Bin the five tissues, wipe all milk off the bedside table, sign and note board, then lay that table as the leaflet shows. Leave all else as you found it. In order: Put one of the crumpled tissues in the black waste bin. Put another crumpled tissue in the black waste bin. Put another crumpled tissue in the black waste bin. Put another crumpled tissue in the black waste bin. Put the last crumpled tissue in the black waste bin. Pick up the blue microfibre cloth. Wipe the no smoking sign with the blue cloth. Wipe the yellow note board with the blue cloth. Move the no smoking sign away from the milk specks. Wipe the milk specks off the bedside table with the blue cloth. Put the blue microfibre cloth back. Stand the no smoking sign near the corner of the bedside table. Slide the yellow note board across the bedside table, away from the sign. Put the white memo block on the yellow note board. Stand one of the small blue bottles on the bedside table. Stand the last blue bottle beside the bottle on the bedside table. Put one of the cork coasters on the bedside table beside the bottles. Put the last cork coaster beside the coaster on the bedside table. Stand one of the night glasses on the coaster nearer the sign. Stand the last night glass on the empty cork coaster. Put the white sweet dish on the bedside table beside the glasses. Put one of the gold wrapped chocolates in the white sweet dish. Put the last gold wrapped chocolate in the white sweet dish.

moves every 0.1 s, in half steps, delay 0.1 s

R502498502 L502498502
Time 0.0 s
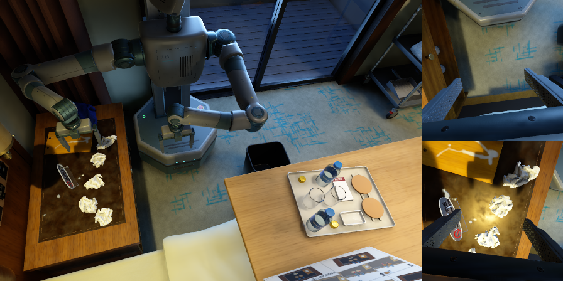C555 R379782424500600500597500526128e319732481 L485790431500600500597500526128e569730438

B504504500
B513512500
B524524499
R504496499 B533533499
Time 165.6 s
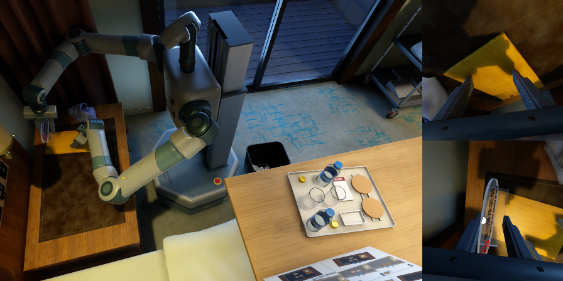C555 R322799453483598495595518525041e364722535 L353814454443579523462500407080e429762362

L502504498
hold
L505504495
L517506475500498500500
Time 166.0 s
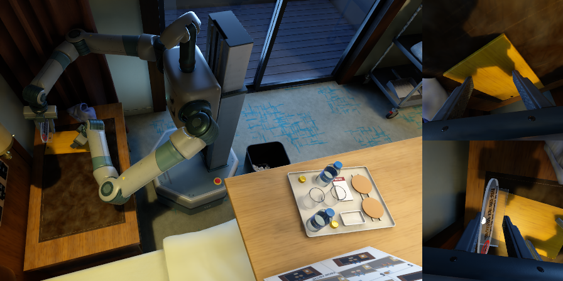C555 R322799453483598495595518525041e364722535 L353815454443579523462500407080e429762362

L531506451500496500500
L548508425500494500500
L556508412498492498500
L560508405498492498500
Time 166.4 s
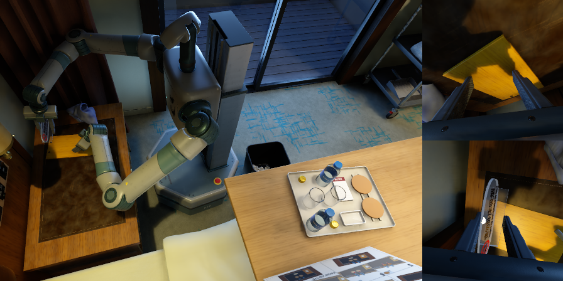C555 R322799453483598495595518525041e364722535 L358815446441578522464500407080e434764356

L562508403498492498500
L562508401498492498500
L562508401498492498500
L562508401498492498500
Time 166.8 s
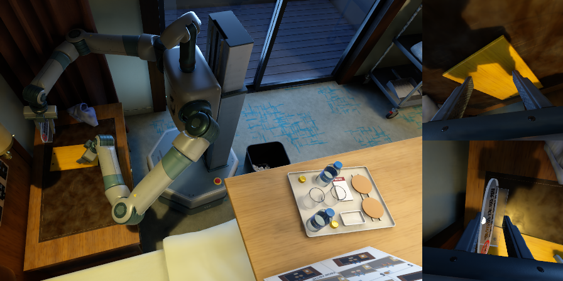C555 R322799453483598495595518525041e364722535 L367815430440578520468500405080e445764343

L562508401498492498500
L564508402499492496500
L562508401499492496500
L562508401499492496500
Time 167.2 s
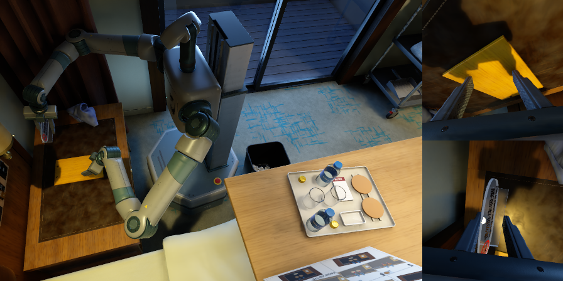C555 R322799453483598495595518525041e364722535 L378815411440578517473500404080e462763327

L562508403498492498500
L564508402498490498500
L564508404
L564508402499492496500
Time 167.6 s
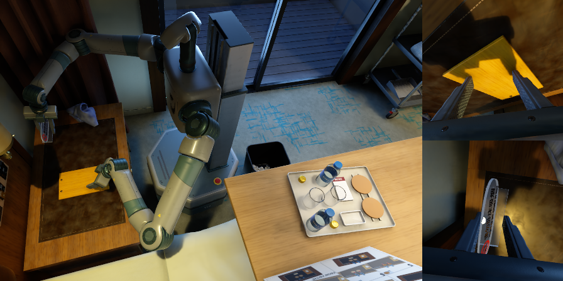C555 R322799453483598495595518525041e364722535 L386815397439578515476500403080e475760319

L562508401499492496500
L562508401499490496500
L564508404498490498500
L564508404498490498500
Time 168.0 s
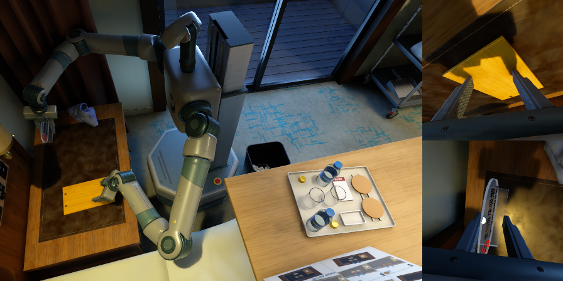C555 R322799453483598495595518525041e364722535 L397815378439578512481500402080e496752309

L561508405498492498500
L553508416
L544508433499494496500
L528508458
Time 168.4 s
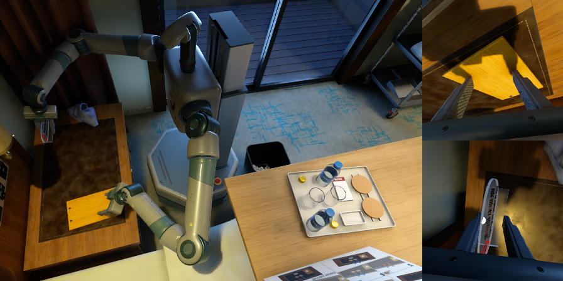C555 R322799453483598495595518525041e364722535 L406815364438578510484500401080e511744304

hold
hold
hold
hold
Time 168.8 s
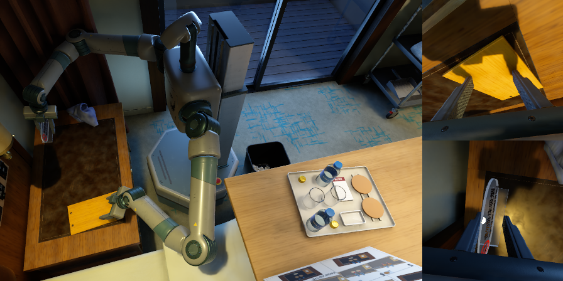C555 R322799453483598496595518525041e364722535 L407815362438578509485500401080e513743304

hold
hold
hold
hold
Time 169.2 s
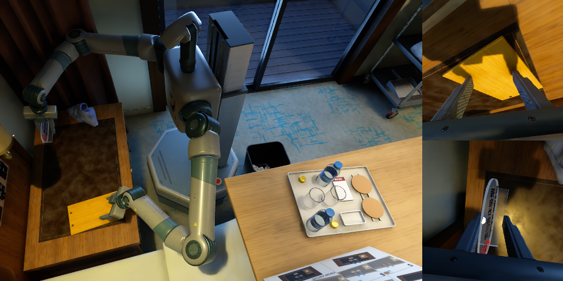C555 R322799453483598495595518525041e364722535 L407815362438578509485500401080e513743304

L506508501500504498500
L505508505500510498500
L506508509498516498500
L506508511498516498500
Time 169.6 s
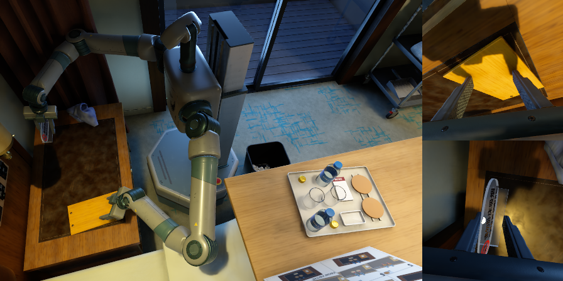C555 R322799453483598496595518525041e364722535 L407815362439578512481500402080e514742304

L505508509500512498500
L505508507500508498500
hold
hold
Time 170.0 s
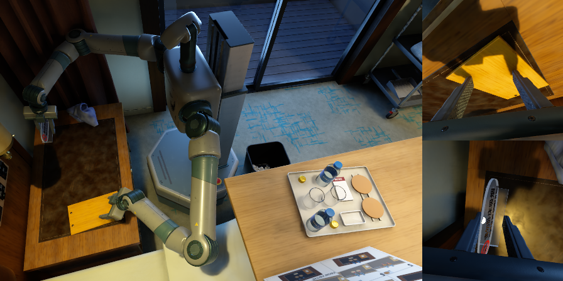C555 R322799453483598496595518525041e364722535 L407815363439578515476500403080e514741303

hold
hold
hold
hold
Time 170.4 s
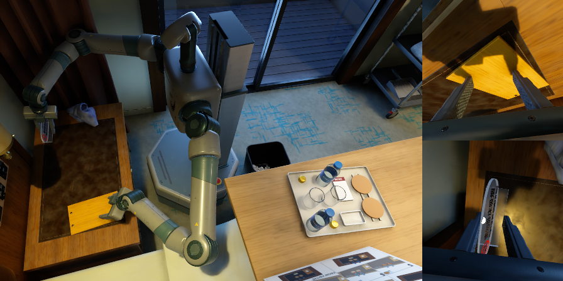C555 R322799453483598496595518525041e364722535 L407815363439578515476500403080e514741303

hold
hold
L503506509500508498500
L504506513500514498500
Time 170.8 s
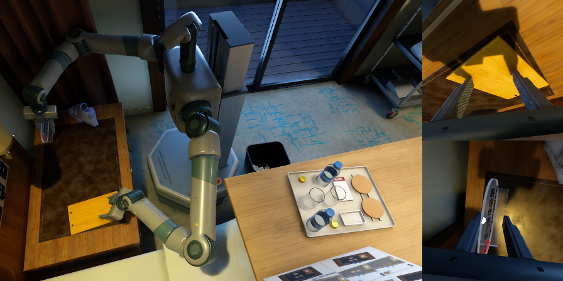C555 R322799453483598496595518525041e364722535 L407815363439578515475500403080e514741303

L503508515500518498500
L503508515500518498500
hold
hold
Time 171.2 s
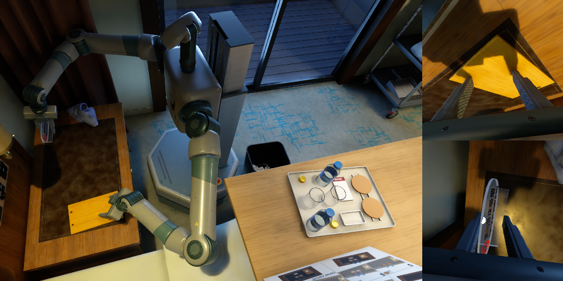C555 R322799453483598496595518525041e364722535 L408815364441578520467500406080e514740303

hold
R500500500 L501504504
R498516500 L501484506
R492534499 L501456506
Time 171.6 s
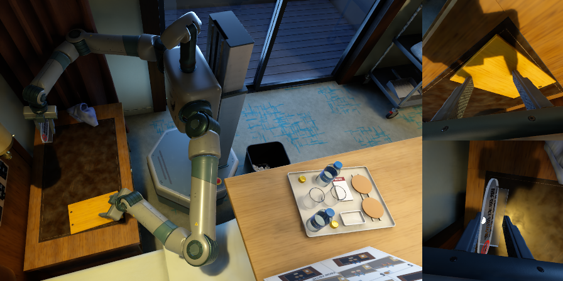C555 R322800453483598496595518525041e364722535 L408815365442578521466500406080e514739303

R488554498 L499416506
R487562496 L499386508498496500507
R489560496 L500368514498492498500
R492552499 L500356522499486496507
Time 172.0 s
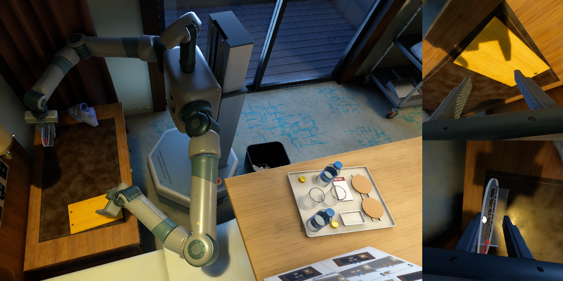C555 R319809452483599496595517525041e364728532 L407798366442579520468500405087e513733302

R496542501 L499350526499484496500e455454492
R498534502498500500521 L499348530499482496507e438450493
R498522500 L499348530499482496500e428444495
L498348532499480496508
